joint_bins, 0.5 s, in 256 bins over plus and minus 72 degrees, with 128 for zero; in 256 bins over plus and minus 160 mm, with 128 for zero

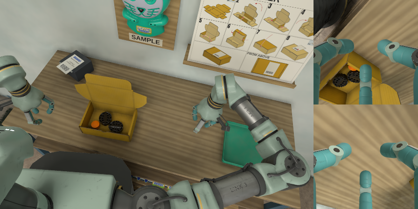R joints 81 74 -77 109 -120 113 86, 406 -394 122, -5 14 -99, -3 99 14, 43, tips 0 -30 146, 26 15 146, -26 15 147. L joints 106 51 -96 131 -112 106 109, 368 213 176, 0 0 -100, 44 90 0, 36, tips 0 26 147, 23 -13 147, -23 -13 147. Torso joints 345. Base. Camera -11 -214 884, 54 0 -84, 6 -100 4

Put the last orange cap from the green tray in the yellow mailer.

132 136 123 99 120 131 76 78 128 128 128 128 128 128 128 128 128 128 128 128 128 128 128 128 65 128 128 128 128 128 128 128 128 128 128 128 128 128
